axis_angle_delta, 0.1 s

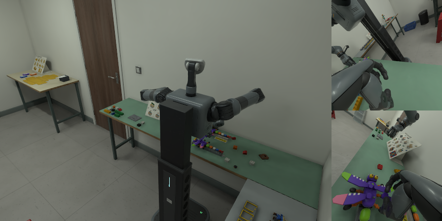R 373 11 889, 0 -1 -100, 38 92 -1, 3, tips 18 32 107, 25 58 109, 6 45 63, -14 43 56. L 395 521 923, -1 -1 -100, 58 81 -2, 13, tips 17 -26 108, 26 -67 109, 6 -44 75, -13 -41 67. Base. Camera -981 -602 1889, 70 55 -46, 61 -79 0

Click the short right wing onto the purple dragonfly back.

right position: -1.3 0.5 -2.1; rotation: 0.02 0.16 0.99 4.6; gripper: 0.0; thumb: 0.0 0.9 -0.4; index: -0.1 -0.9 -0.5; middle: 0.0 0.0 0.0; ring: 0.0 0.0 0.0
left position: 0.0 0.0 0.0; gripper: 1.3; thumb: 0.0 0.1 0.1; index: 0.0 0.0 0.0; middle: 0.0 0.0 0.0; ring: 0.0 0.0 0.0
base: 0.0 0.0 0.0
